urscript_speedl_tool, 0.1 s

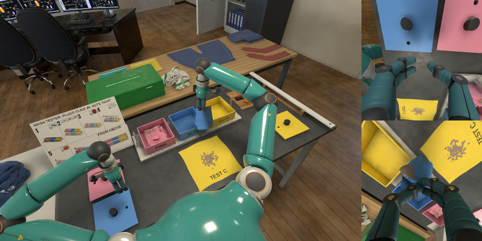R 59 638 711, 0 100 0, -27 0 -96, 0, tips 0 -5 142, 12 5 144, -12 6 145. L -314 719 353, 1 100 0, -43 1 90, 22, tips 0 20 145, 12 -19 146, -12 -19 147. Base. Camera 850, -6 71 70, 100 9 0

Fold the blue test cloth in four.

speedl(in_tool([0.005, -0.080, -0.001, -0.05, 0.01, 0.53]), a=5) # right
rq_move(255) # right
set_thumb([0.000, 0.000, 0.000]) # right
set_index([0.000, -0.008, -0.012]) # right
set_middle([0.000, 0.000, 0.000]) # right
speedl(in_tool([0.000, 0.000, 0.000, 0.00, 0.00, 0.00]), a=5) # left
rq_move(210) # left
set_thumb([0.000, 0.000, 0.000]) # left
set_index([0.000, 0.000, 0.000]) # left
set_middle([0.000, 0.000, 0.000]) # left
set_base([0.000, 0.000, 0.00])
